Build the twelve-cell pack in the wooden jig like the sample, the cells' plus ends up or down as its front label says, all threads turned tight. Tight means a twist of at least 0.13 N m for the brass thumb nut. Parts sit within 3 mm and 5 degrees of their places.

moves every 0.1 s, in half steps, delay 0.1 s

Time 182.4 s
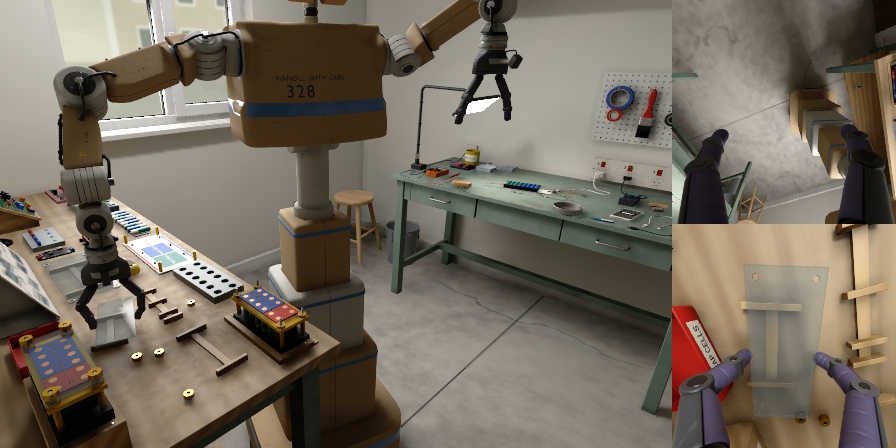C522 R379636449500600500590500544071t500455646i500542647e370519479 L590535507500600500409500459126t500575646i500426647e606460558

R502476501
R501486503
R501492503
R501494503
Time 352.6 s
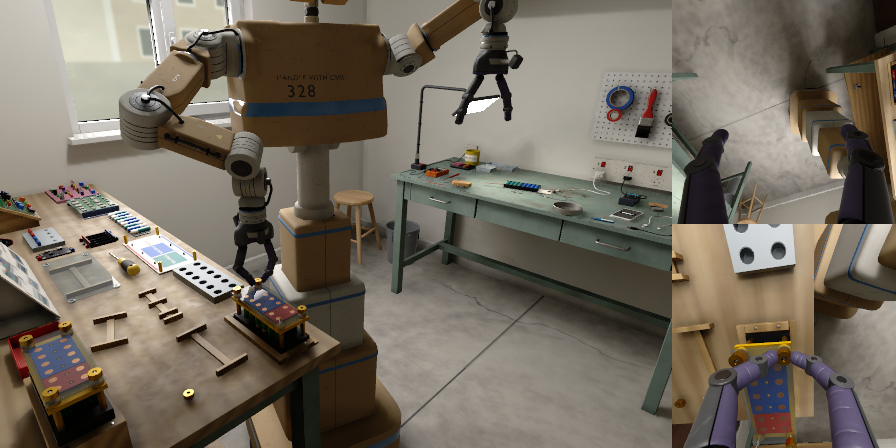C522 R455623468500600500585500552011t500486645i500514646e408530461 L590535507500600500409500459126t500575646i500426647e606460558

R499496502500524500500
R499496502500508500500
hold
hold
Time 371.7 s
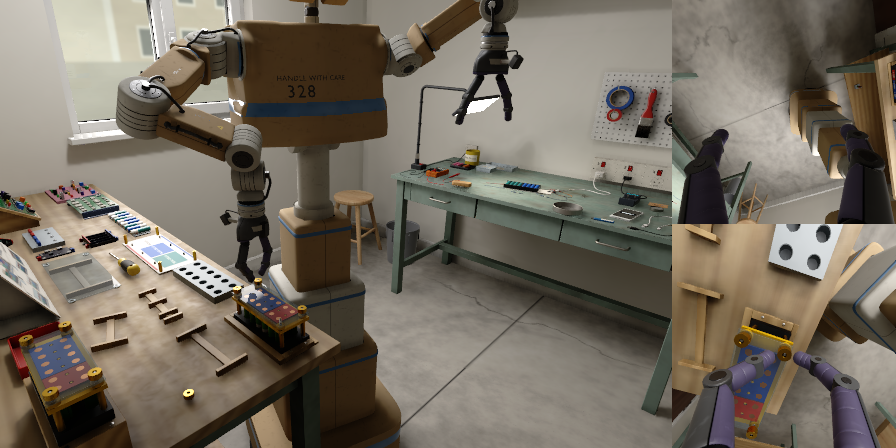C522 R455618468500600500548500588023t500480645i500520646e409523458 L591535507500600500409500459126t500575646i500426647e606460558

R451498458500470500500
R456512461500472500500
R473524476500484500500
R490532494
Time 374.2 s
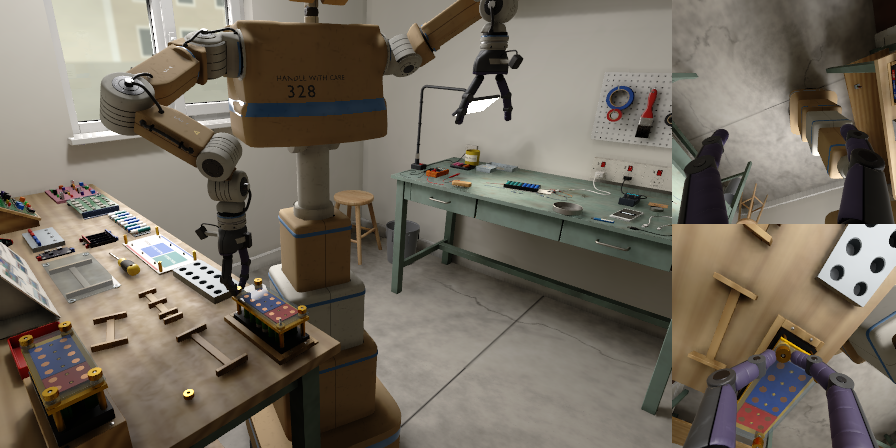C522 R446622459500600500528500596014t500483646i500514647e401522460 L590535507500600500409500459126t500575646i500426647e606460558

Rt500513494i500480490
Rt500521489i500469482
R499498502500502500500
R499496502500510500500t500521489i500469482
R499496502500518500500t500521489
R499496502500520500500
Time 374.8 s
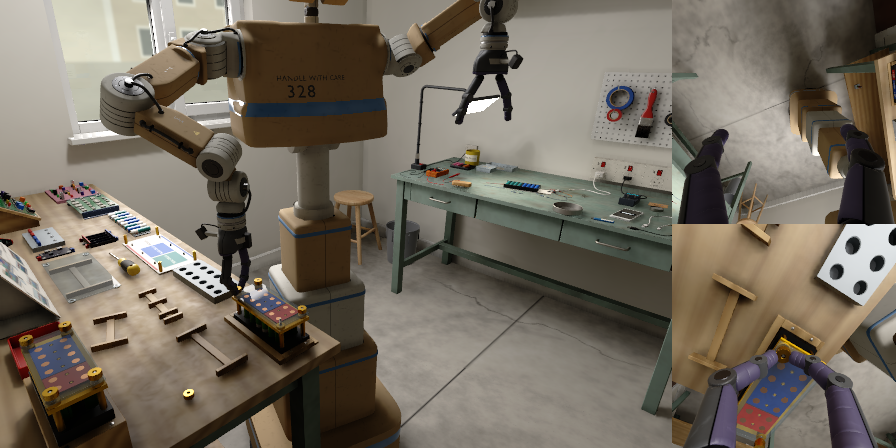C522 R446622459500600500531500595010t500485645i500512646e401523460 L590535507500600500409500459126t500575646i500426647e606460559

R499496502500518500500
R501496503500512500500
hold
hold
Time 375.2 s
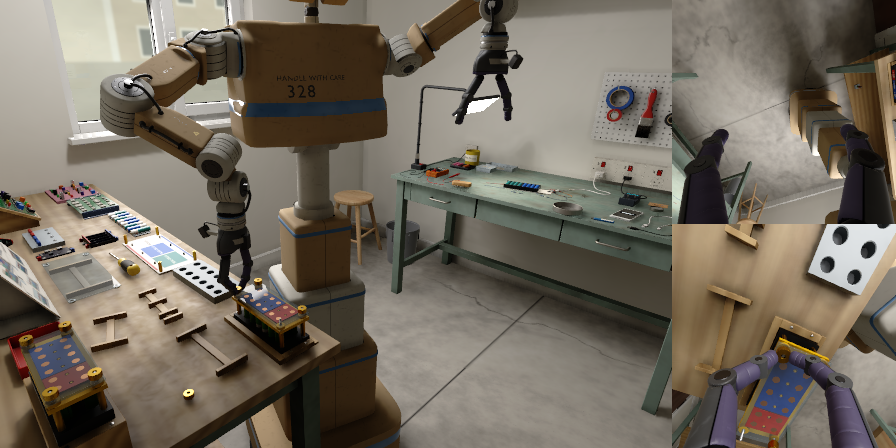C522 R446622459500600500542500591010t500486645i500512646e401523460 L590535507500600500409500459126t500575646i500426647e606460559

hold
hold
hold
R500494504
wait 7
Rt500517492i500474486
Rt500507498i500490496
Rt500499500i500501500
Rt500497500i500503500
Rt500496499i500505500
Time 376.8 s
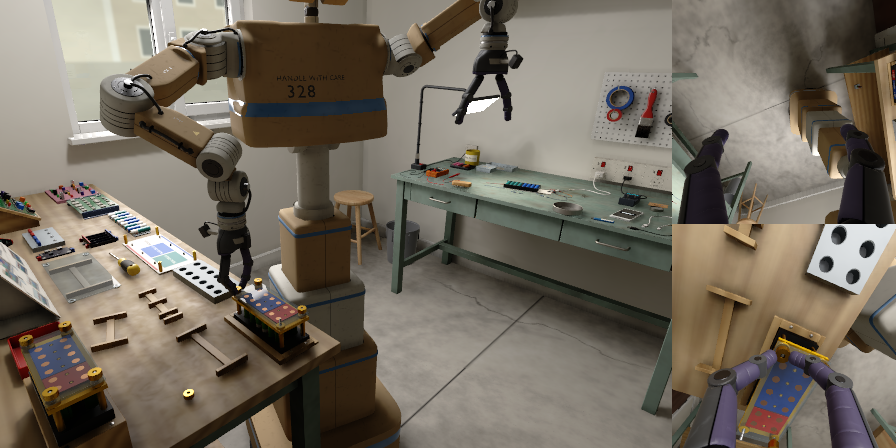C522 R446622459500600500542500591012t500484646i500513646e401523460 L590535507500600500409500459126t500575646i500426647e606460559

hold
R499498502
Ri500503500
Rt500500501i500503501
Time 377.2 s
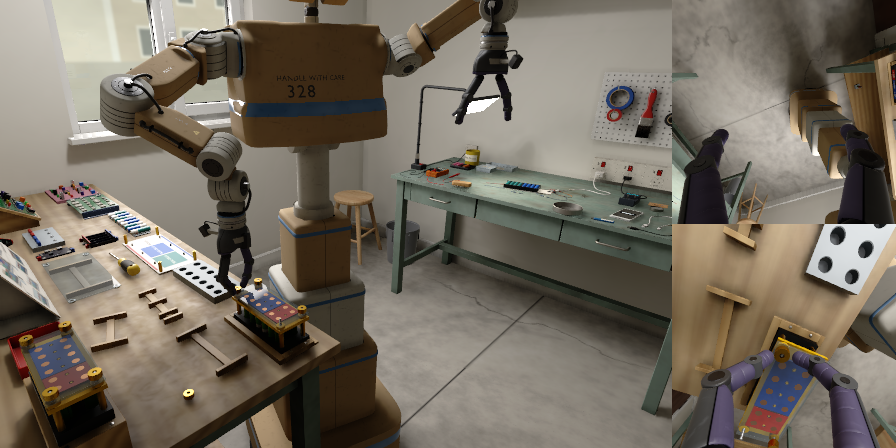C522 R446622459500600500543500590022t500480645i500518646e401523460 L590535507500600500409500459126t500575646i500426647e606460558

Rt500499501
hold
Ri500501500
Ri500501500
hold
hold
R499498502
hold
R499498502
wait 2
R497498501500488500500t500504500i500495500
R494498501500476500500
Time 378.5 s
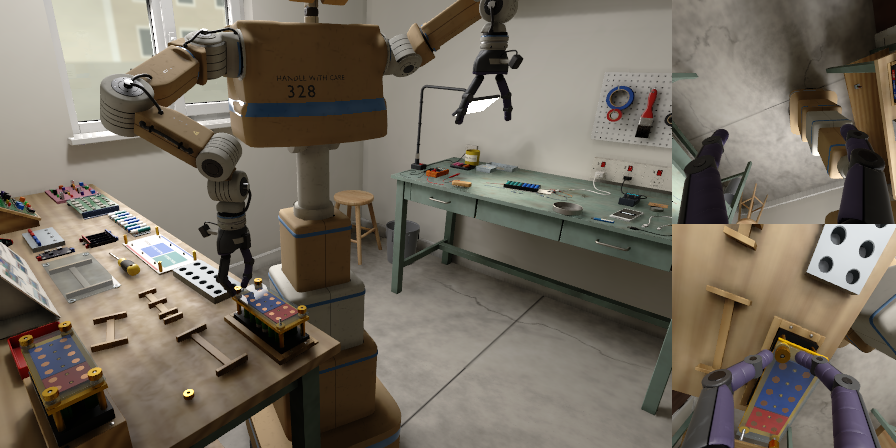C522 R446622459500600500541500591025t500479646i500521647e401523460 L590535507500600500409500459126t500575646i500426647e606460558

R494498501498480499500t500504500i500495500
Rt500504500i500495500
Rt500500501i500499499
Rt500506498i500489496
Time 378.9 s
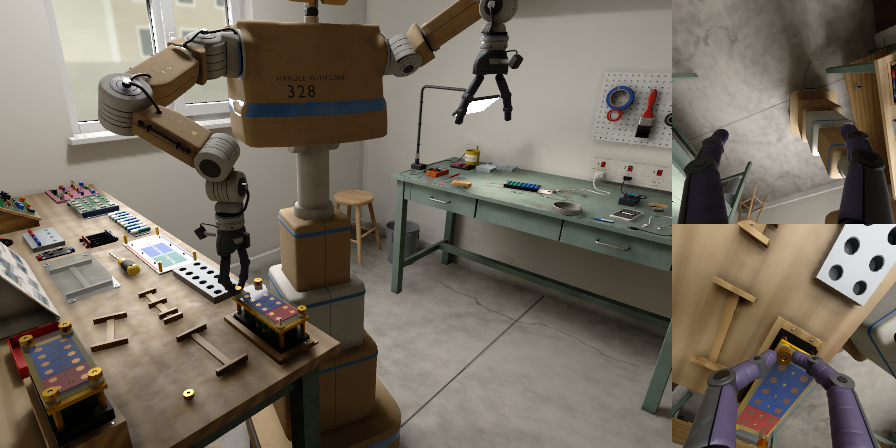C522 R445622459500600500531500595015t500484646i500515647e400523460 L590535507500600500409500459126t500575646i500426647e606460558

Rt500515493i500476488
Rt500523487i500466480
Rt500522489
R499496502500502500500t500522489i500467481
R499494502500514500500
R499496502500524500500
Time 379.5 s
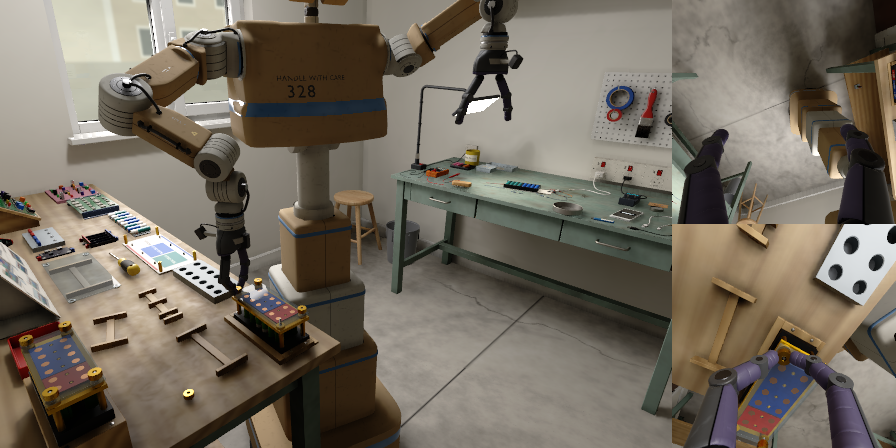C522 R445622459500600500533500594010t500486645i500513646e400523460 L590535507500600500409500459126t500575646i500426647e606460558

R499496502500530500500
R499494502500528500500e507496497
R499496502500518500500
hold
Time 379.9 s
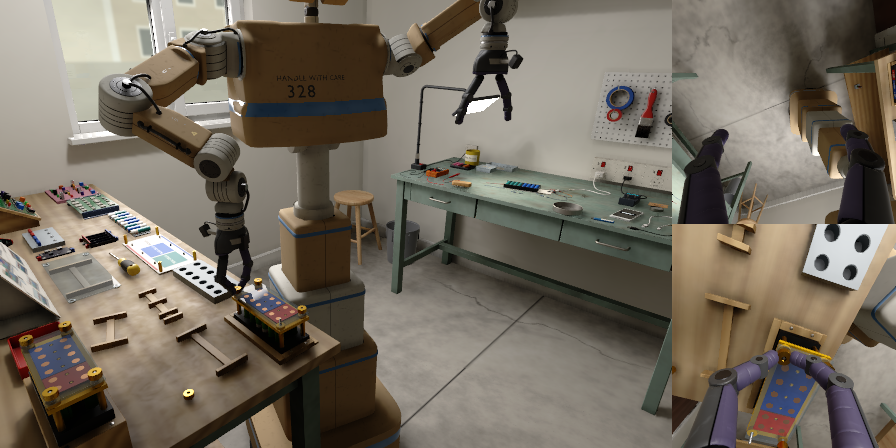C522 R445622459500600500550500586010t500486645i500513646e400523460 L590535507500600500409500459126t500575646i500426647e606460559

hold
R499496502500510500500
R499496502500518500500
R499496502500514500500
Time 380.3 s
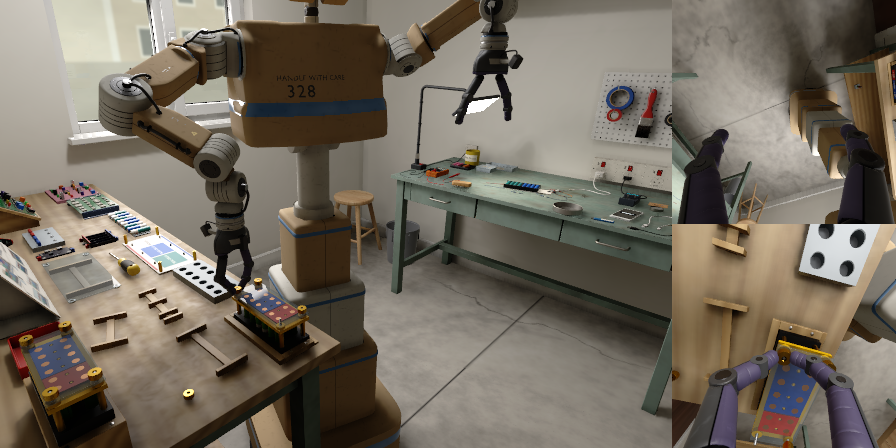C522 R445622459500600500554500584010t500486645i500513646e400523460 L590535507500600500409500459126t500575646i500426647e606460559

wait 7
Rt500517492i500472486
Rt500507498i500489496
Rt500499500i500501500
Rt500497500i500503500
Rt500496500i500504500
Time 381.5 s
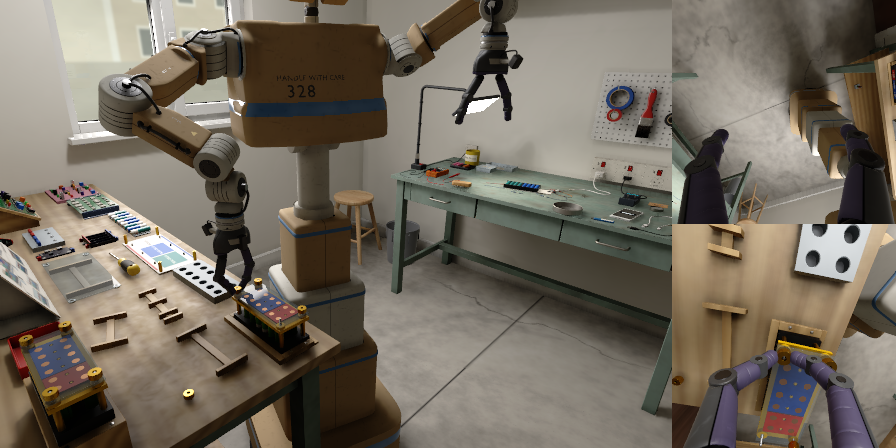C522 R445622459500600500559500581012t500485645i500514646e400523460 L590535507500600500409500459126t500575646i500426647e606460558

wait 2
Rt500498500i500502500
Rt500498500i500502500
Ri500502500
Rt500498500i500502500
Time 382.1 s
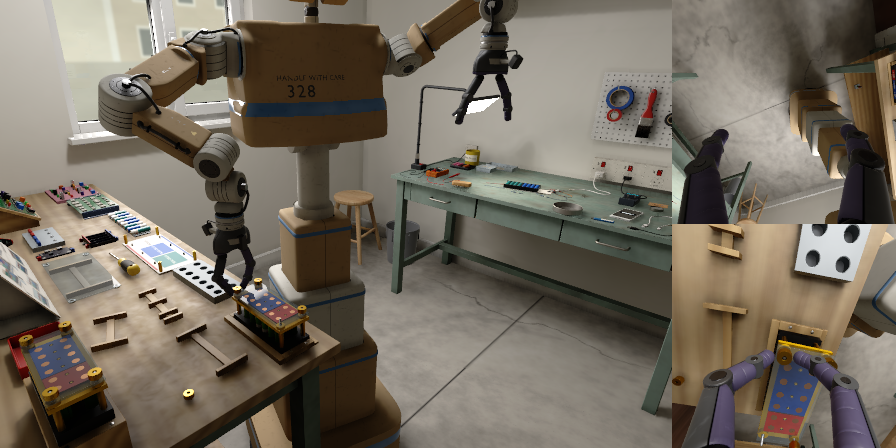C522 R445622459500600500559500581022t500480645i500519646e400523460 L590535507500600500409500459126t500575646i500426647e606460558

hold
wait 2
R501474503t500498500i500502500
R499452502
R499448502
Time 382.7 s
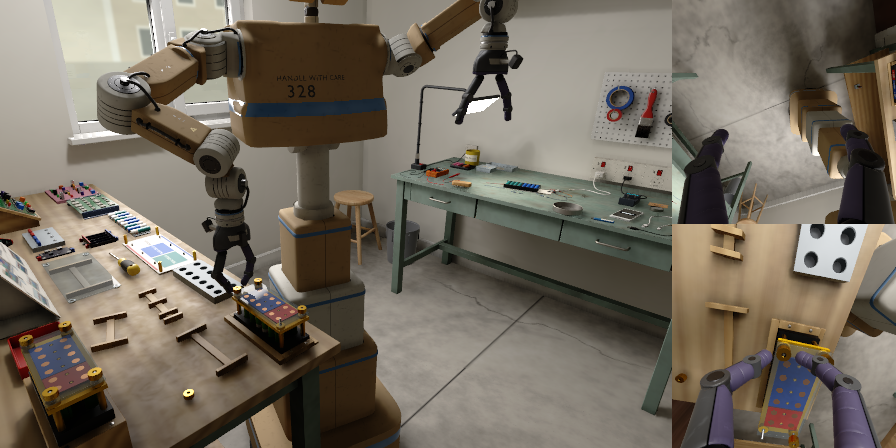C522 R445619459500600500559500581027t500478645i500521646e400522460 L590535507500600500409500459126t500575646i500426647e606460558

R499454502
R499470502
R499488502499502502500
hold
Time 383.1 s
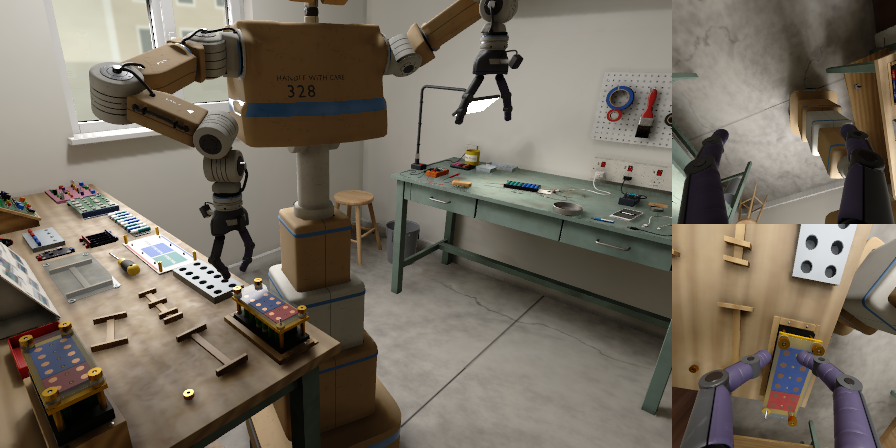C522 R445611459500600500559500581029t500477645i500522646e398517459 L590535507500600500409500459126t500575646i500426647e606460558

R501498503500500500500
B500499501
B499495509
B497486525
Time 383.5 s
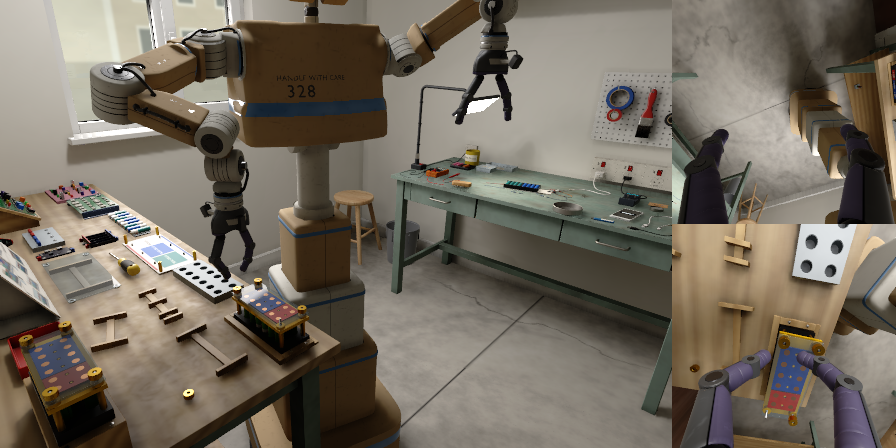C522 R445611459500600500559500581029t500477645i500523646e398517459 L590535508500600500409500459126t500575646i500426647e606460559

B494477541
B493469555
B493465562
B492462567
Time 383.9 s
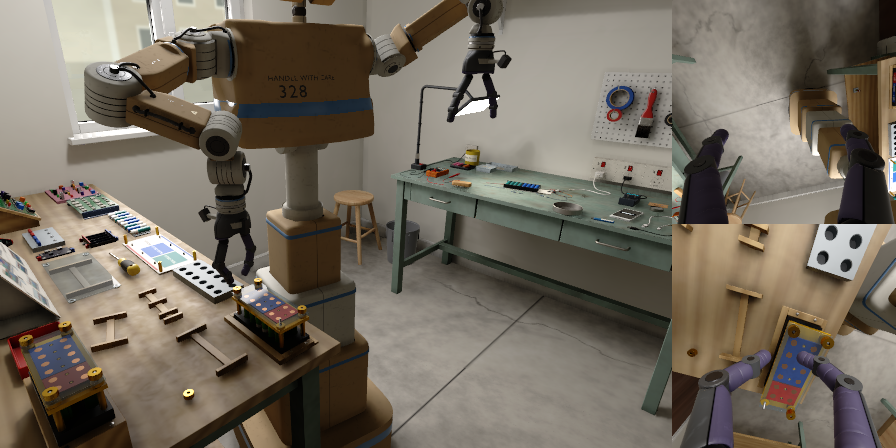C522 R448611454500600500550500587029t500477645i500523646e401517448 L587535518500600500414500449126t500575646i500426647e597460570

B492464563
B493468556
B495475545
B496484530
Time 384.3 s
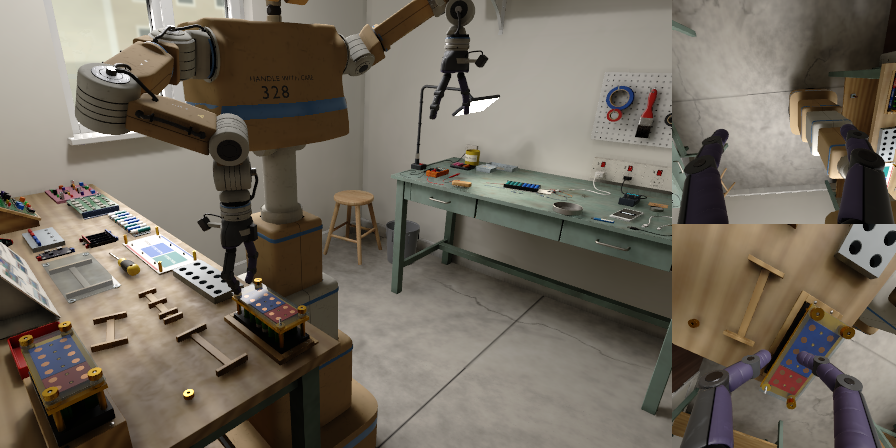C522 R453612443500600500531500595029t500477645i500523646e408518431 L576535535500600500426500433126t500575646i500426647e577460587

B498494511
hold
hold
hold
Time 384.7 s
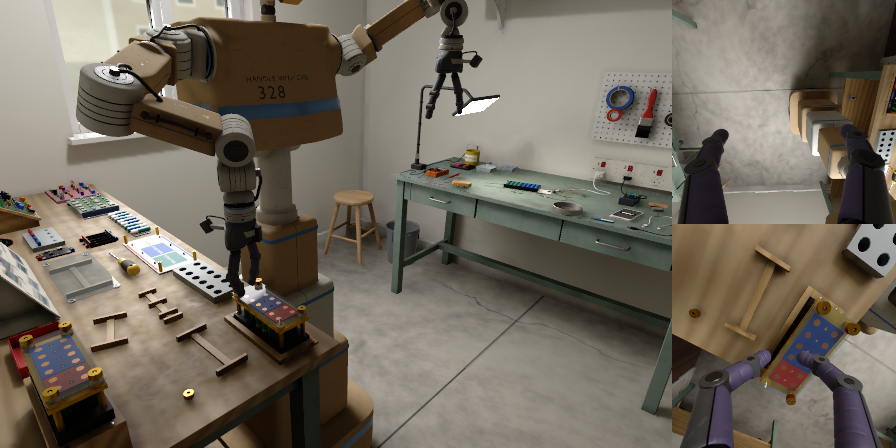C522 R455611442500600500528500596029t500477645i500523646e411518426 L575535538500600500428500430126t500575646i500426647e572460591

hold
R488498481500484500500
R479500458500468500500
R470502434500450500500
